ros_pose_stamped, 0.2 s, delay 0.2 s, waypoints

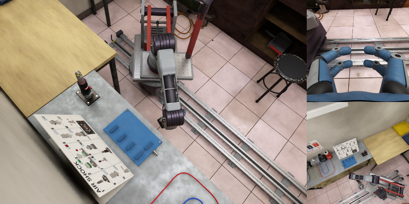R 452 204 258, -63 62 -47, 70 71 0, 26, tips 18 -21 130, 18 21 131, -18 21 131, -18 -21 130. Base. Camera 1178 -112 1907, -43 5 -90, 0 100 6
pose: {position: {x: 0.4523, y: 0.2044, z: 0.2579}, orientation: {x: -0.325, y: -0.794, z: -0.196, w: 0.474}}
gripper: {position: 0.0263}
thumb: {thumb_x: 0.0184, thumb_y: -0.0213, thumb_z: 0.1305}
index: {index_x: 0.0184, index_y: 0.0210, index_z: 0.1308}
middle: {middle_x: -0.0184, middle_y: 0.0210, middle_z: 0.1305}
ring: {ring_x: -0.0184, ring_y: -0.0211, ring_z: 0.1304}
base: {forward: 0.0000, left: 0.0000, turn_left: 0.000}

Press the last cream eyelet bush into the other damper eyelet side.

pose: {position: {x: 0.4520, y: 0.2043, z: 0.2219}, orientation: {x: -0.326, y: -0.794, z: -0.195, w: 0.474}}
thumb: {thumb_x: 0.0184, thumb_y: -0.0207, thumb_z: 0.1304}
index: {index_x: 0.0184, index_y: 0.0205, index_z: 0.1307}
middle: {middle_x: -0.0184, middle_y: 0.0205, middle_z: 0.1304}
ring: {ring_x: -0.0184, ring_y: -0.0207, ring_z: 0.1306}
